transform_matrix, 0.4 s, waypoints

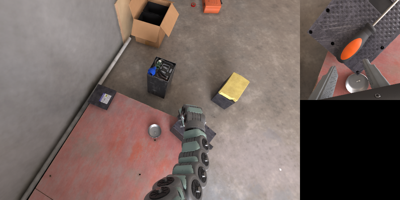R 392 -326 256, 1 0 -100, -97 24 0, 55. Base. Head -26 69. Camera 270 -24 1288, 33 -16 -93, -43 -90 0
matrix: -0.244 -0.970 0.006 0.392 -0.970 0.244 0.004 -0.326 -0.005 -0.005 -1.000 0.256; gripper: 0.055
base: 0.000 0.000 0.000
head: -0.449 1.198

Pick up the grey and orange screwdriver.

matrix: -0.828 -0.560 0.004 0.391 -0.560 0.828 0.006 -0.344 -0.007 0.002 -1.000 0.258
